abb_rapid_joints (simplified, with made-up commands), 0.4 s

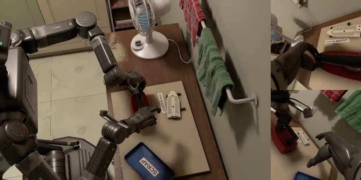R joints 45 50 -37 117 50 -57 20, 523 -166 162, 33 20 -92, 79 47 38, 96, tips 15 -12 123, 24 105 124, 6 106 125, -10 40 66, -22 39 60. L joints 89 16 -98 94 52 -97 114, 519 54 77, 0 1 -100, -82 -57 0, 26, tips 15 -26 124, 24 -68 125, 6 -68 125, -10 -43 56, -22 -42 51. Torso joints 285. Camera 421 -836 1343, 6 58 -82, 98 -19 -6
T_ROB_R: MoveAbsJ [45.0,49.6,-37.1,116.9,49.6,-56.5,20.0], v10, fine, tool0;
T_ROB_R: g_MoveTo 96.0;
T_ROB_R: Set_thumb [15.1,-12.3,123.0];
T_ROB_R: Set_index [23.7,105.4,124.3];
T_ROB_R: Set_middle [6.1,106.3,125.3];
T_ROB_R: Set_ring [-9.8,40.1,66.5];
T_ROB_R: Set_little [-21.6,39.4,59.6];
T_ROB_L: MoveAbsJ [88.7,16.2,-97.8,93.9,51.5,-96.8,113.8], v10, fine, tool0;
T_ROB_L: g_MoveTo 26.5;
T_ROB_L: Set_thumb [15.0,-26.2,124.2];
T_ROB_L: Set_index [23.9,-67.8,124.8];
T_ROB_L: Set_middle [6.3,-67.5,125.0];
T_ROB_L: Set_ring [-9.8,-43.1,56.2];
T_ROB_L: Set_little [-21.7,-41.6,50.8];
Set_torso [285.1];

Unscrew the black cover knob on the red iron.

T_ROB_R: MoveAbsJ [45.0,49.7,-37.0,116.9,49.8,-56.5,19.9], v10, fine, tool0;
T_ROB_R: Set_thumb [14.9,-12.0,123.1];
T_ROB_R: Set_index [23.1,105.6,124.3];
T_ROB_R: Set_middle [6.0,106.3,125.3];
T_ROB_R: Set_ring [-9.7,40.1,66.6];
T_ROB_R: Set_little [-21.4,39.5,59.5];
T_ROB_L: MoveAbsJ [89.9,31.5,-99.4,103.2,51.1,-61.1,66.1], v200, fine, tool0;
T_ROB_L: g_MoveTo 33.7;
T_ROB_L: Set_thumb [14.9,-22.6,123.8];
T_ROB_L: Set_index [23.9,-71.2,124.9];
T_ROB_L: Set_middle [6.3,-69.6,125.0];
T_ROB_L: Set_ring [-9.8,-41.2,63.1];
T_ROB_L: Set_little [-21.4,-39.5,57.7];
